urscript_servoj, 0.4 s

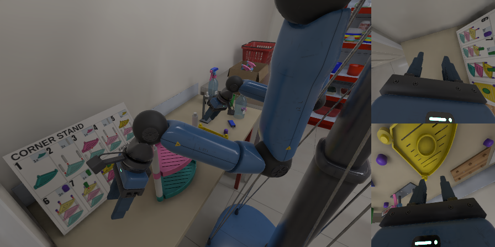R joints -19 -20 123 -5 -76 42, 398 -127 982, 46 7 -89, 33 91 24, 36. L joints 39 -10 128 -12 -90 -159, 345 485 1054, 23 45 -87, 89 -46 0, 48. Torso joints 831. Base. Camera 55 606 1460, 47 -70 -54, -83 -56 0
servoj([-0.3290, -0.3497, 2.1549, -0.0878, -1.3315, 0.7335]) # right
rq_move(156) # right
servoj([0.6735, -0.1712, 2.2264, -0.2063, -1.5682, -2.7672]) # left
rq_move(126) # left
set_torso([0.831])
set_base([0.000, 0.000, 0.0000])

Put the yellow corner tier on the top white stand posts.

servoj([-0.2444, -0.3606, 2.0129, -0.1539, -1.1881, 0.3750]) # right
